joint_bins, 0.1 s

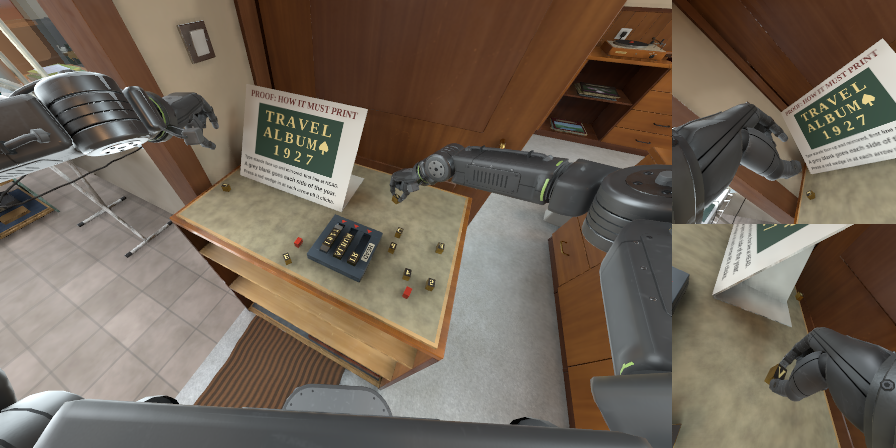R joints 94 36 -113 76 93 -33 8, 650 -160 67, 1 0 -100, 84 54 1, 8, tips 12 25 104, 13 54 105, 6 37 56, -8 33 51, -18 34 46. L joints 128 72 -113 127 49 -58 69, 542 267 315, 47 -1 -88, -88 0 -47, 20, tips 12 -17 105, 12 -61 106, 5 -37 62, -8 -34 55, -18 -33 50. Torso joints 732. Base. Camera 132 5 538, 64 3 -76, 5 -100 0

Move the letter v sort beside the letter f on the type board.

134 141 124 150 113 128 144 0 128 128 128 128 128 128 128 128 127 128 128 127 128 128 127 128 128 128 128 128 128 128 60 128 128 128 128 128 128 128 128 128 128 128 128 128 128 128 128 128 128 128
